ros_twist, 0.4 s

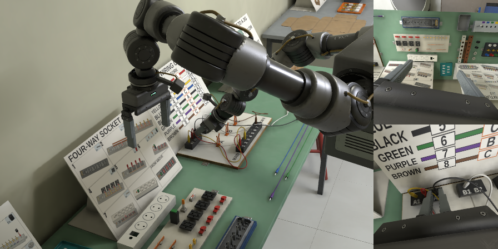R 751 -97 53, 69 14 -71, 20 -98 0, 15. L 450 471 429, 0 0 -100, 0 100 0, 110. Base. Camera -252 1170 998, 56 -67 -49, -78 -62 -5

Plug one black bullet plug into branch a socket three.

right_twist: {linear: {x: -0.042, y: -0.016, z: 0.081}, angular: {x: -0.01, y: 0.01, z: 0.02}}
right_gripper: {position: 0.015}
left_twist: {linear: {x: 0.000, y: 0.000, z: 0.000}, angular: {x: 0.00, y: 0.00, z: 0.00}}
left_gripper: {position: 0.110}
cmd_vel: {linear: {x: 0.000, y: 0.000}, angular: {z: 0.000}}
